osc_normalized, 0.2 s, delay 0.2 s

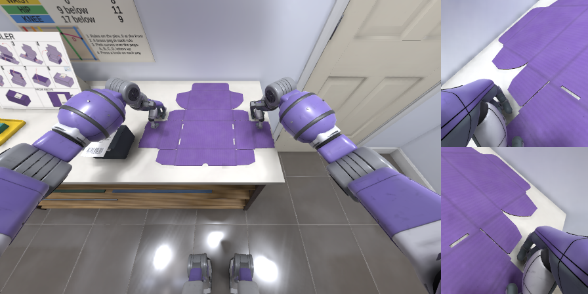R 617 -155 3, -17 -3 -99, 97 17 -17, 26, tips 16 19 106, 17 75 107, 6 44 74, -10 40 66. L 618 270 3, -17 3 -99, -97 18 17, 26, tips 17 -18 107, 17 -75 108, 6 -44 74, -10 -40 66. Base. Head 0 56. Camera 159 0 491, 56 0 -83, 0 -100 0

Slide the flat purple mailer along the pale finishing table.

[-0.050, 0.001, -0.008, 0.000, 0.000, 0.000, 0.46, 0.000, 0.000, 0.000, 0.000, 0.000, 0.000, 0.000, 0.000, 0.000, 0.000, 0.000, 0.000, -0.049, -0.022, -0.008, 0.000, 0.000, 0.000, 0.47, 0.000, 0.000, 0.000, 0.000, 0.000, 0.000, 0.000, 0.000, 0.000, 0.000, 0.000, 0.000, 0.000, 0.000, 0.000, 0.000, 0.000]
